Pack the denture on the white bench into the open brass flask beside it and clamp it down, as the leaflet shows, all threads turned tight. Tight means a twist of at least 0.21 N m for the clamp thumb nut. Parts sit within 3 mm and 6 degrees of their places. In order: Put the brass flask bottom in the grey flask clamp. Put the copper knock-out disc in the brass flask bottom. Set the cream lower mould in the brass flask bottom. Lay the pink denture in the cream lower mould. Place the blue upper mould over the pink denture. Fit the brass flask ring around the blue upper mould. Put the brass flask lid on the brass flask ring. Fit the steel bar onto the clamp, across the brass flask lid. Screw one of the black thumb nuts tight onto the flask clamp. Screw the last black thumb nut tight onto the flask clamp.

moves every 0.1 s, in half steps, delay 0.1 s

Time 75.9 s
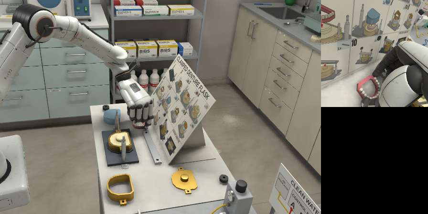C532 R488702544499600499574500432036t521526677i522605678m509562605r486557593l470555584e411583491

Rt501513498i501488498r500500496l501501496
R500494498t501513498i501487498m500500495r500500496l501501496
R499476496m500500495r500500496l501501496
R497454495r500501496
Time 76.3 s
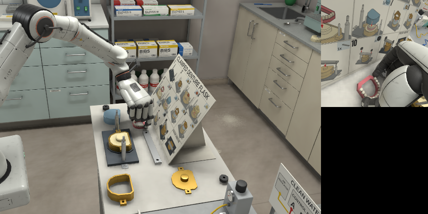C532 R488701544499600499574500432034t521528676i521605678m509561598r486557588l470557578e410582491

R495428487m500500496r500501496l500501497
R492410475m500500496r500501496l500501497
R482402455498502500500
R475408434498504500500m500501496r499501497l500501497
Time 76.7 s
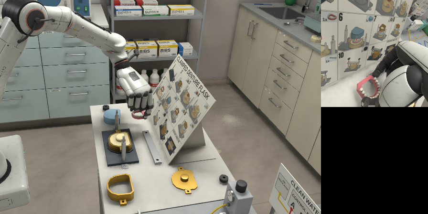C532 R486683539500600499573500432034t522528676i521605678m509561593r486558583l470558575e405573482

R468430415498504500500
R462454400498504500500r499502498l500501498
R459486395498506500500m500502498r500502498l500501499
R461514398498506500500
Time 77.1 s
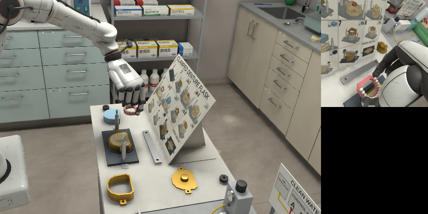C532 R479672519500600500571500430035t522528676i521605678m509563590r486560580l469559572e395562466

R469542413
R475558436499504502500
R487558464
R494548483
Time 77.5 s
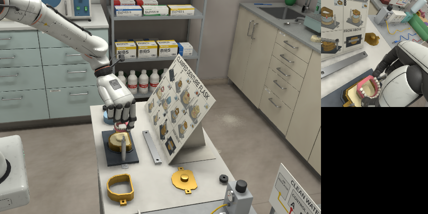C532 R473683505499600500570500428036t522528676i521605678m509564589r486560580l469559572e393560461

R496528493
hold
hold
hold
R500504498500500498500
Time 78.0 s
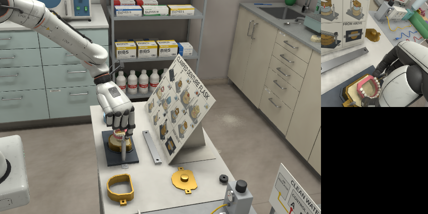C532 R473687505499600499569500428036t522528676i521605678m509564589r486560580l469559572e394560463

R499512496499500496500
R499518496
R500518498
R500516498
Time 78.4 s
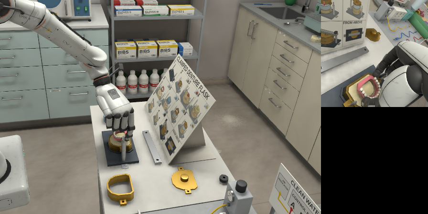C532 R473690504501600498569498428036t522528676i521605678m509564589r486560580l469559572e395561464

R500512498
R500506498
hold
hold
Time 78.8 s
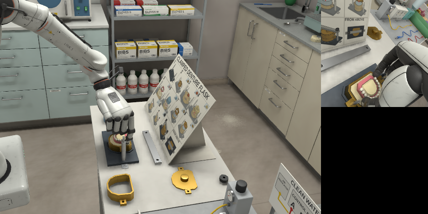C532 R473692505501600498569498428036t522528676i521605678m509564589r486560580l469559572e396562465

Rt500506499i501494499
Rt499500500i500499500
Rt500499500i500501500
Rt500498500i500502500
Rt500498500i500502500
Rt500497500i500502500
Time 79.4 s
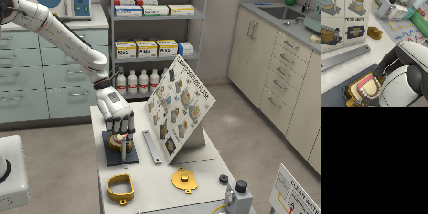C532 R473692504501600498569498428040t521525676i521608678m509564589r486560580l469559572e396562465

Rt500497500i500503500m500500501r500500501l500500501
Rm500499507r500497504l500499502
Rm500499508r500497509l501497507
Rm500500508r500499506l501498505
R500488498m500500508r500500504l501498507
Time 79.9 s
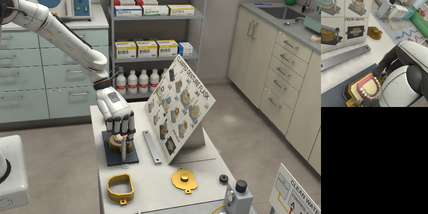C532 R473692504501600498569498428043t521523676i521610678m509563597r486557587l469557578e396562465

R500468498m500499507r500500503l501499506
R500452498m500499506
R500446498m500499503r500500503
R500460498r500500503l500500501
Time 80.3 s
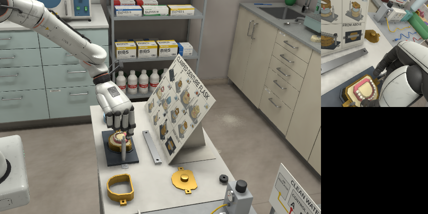C532 R473684505501600499569498428042t521523676i521610678m509562605r486557590l470556584e392559461

R500482498r500500503l500500501
hold
hold
R500498498
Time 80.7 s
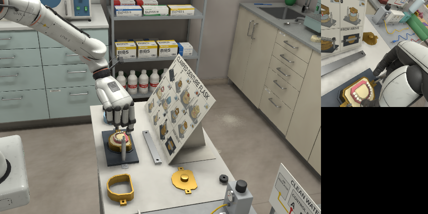C532 R473681505501600498569498428042t521523676i521610678m509562605r486557593l469556585e392559460

hold
Rt500496501i501506501m499500506
Rt500484502i505515502m498502529
Rt500474501i507528501m498531559
Rt500471498i509529498m499577562
Rt500477497i505516499m502573540
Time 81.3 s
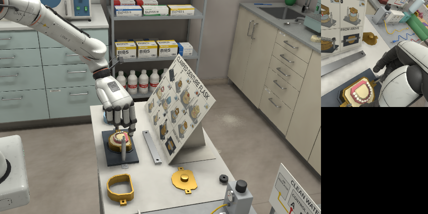C532 R473681505501600498569498428082t521502678i527634680m507577654r486557593l469556585e392559460

Ri505510498m502554512
Ri503505499m502522500
hold
hold
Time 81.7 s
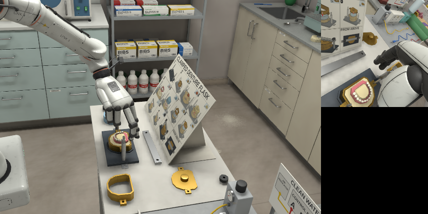C532 R473681505501600498569498428136t521484675i533649677m509647678r486557593l469556585e392559460

hold
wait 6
R497494505500496500500t500509502i500496501m500496500
R493488514500492500500t500515502i500491501m500490500
R489488528500484500500t500516501i500488501m500487500
